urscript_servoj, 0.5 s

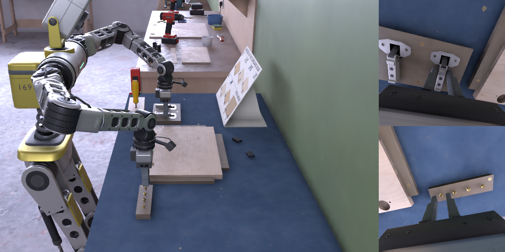R joints 101 74 -121 121 -98 71 -131, 346 -315 905, 0 0 -100, -2 -100 0, 22. L joints 100 63 -123 105 88 -65 40, 410 322 885, 0 0 -100, -2 -100 0, 25. Torso joints 445. Base. Camera 419 -1593 1647, 5 92 -40, 100 -5 1
servoj([1.7655, 1.2885, -2.1073, 2.1171, -1.7107, 1.2471, -2.2807]) # right
rq_move(204) # right
servoj([1.7481, 1.0963, -2.1548, 1.8355, 1.5336, -1.1405, 0.7036]) # left
rq_move(197) # left
set_torso([0.445])
set_base([0.000, 0.000, 0.0000])

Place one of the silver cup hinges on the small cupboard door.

servoj([1.7834, 1.1130, -2.1344, 1.8583, 1.5525, -1.1896, 0.7023]) # left
rq_move(255) # left
set_base([0.000, 0.000, -0.0002])
